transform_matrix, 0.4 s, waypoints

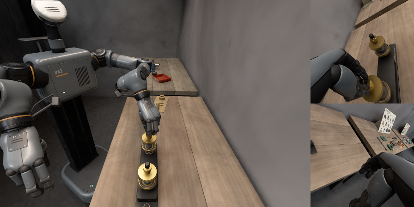R 531 -346 200, 0 0 -100, 90 -43 0, 62, tips 17 7 124, 27 86 125, 6 86 125, -13 40 67. L 634 -16 157, 5 2 -100, -92 39 -3, 12, tips 16 -31 124, 25 -59 125, 6 -60 125, -14 -43 56. Base. Camera 890 -379 564, -45 72 -52, 84 54 2
right matrix: 0.430 0.903 -0.003 0.531 0.903 -0.430 -0.002 -0.346 -0.003 -0.001 -1.000 0.200; gripper: 0.062; thumb: 0.017 0.007 0.124; index: 0.027 0.086 0.125; middle: 0.006 0.086 0.125; ring: -0.013 0.040 0.067
left matrix: -0.390 -0.920 0.046 0.634 -0.920 0.391 0.023 -0.016 -0.039 -0.033 -0.999 0.157; gripper: 0.012; thumb: 0.016 -0.031 0.124; index: 0.025 -0.059 0.125; middle: 0.006 -0.060 0.125; ring: -0.014 -0.043 0.056
base: 0.000 0.000 0.000

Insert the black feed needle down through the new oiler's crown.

right matrix: 0.430 0.903 -0.003 0.532 0.903 -0.430 -0.002 -0.346 -0.003 -0.001 -1.000 0.199; gripper: 0.063; ring: -0.013 0.040 0.066
left matrix: -0.389 -0.920 0.047 0.634 -0.921 0.390 0.023 -0.016 -0.040 -0.034 -0.999 0.165; gripper: 0.046; thumb: 0.016 -0.013 0.124; index: 0.027 -0.080 0.125; middle: 0.006 -0.079 0.125; ring: -0.014 -0.040 0.064
base: 0.000 0.000 0.001
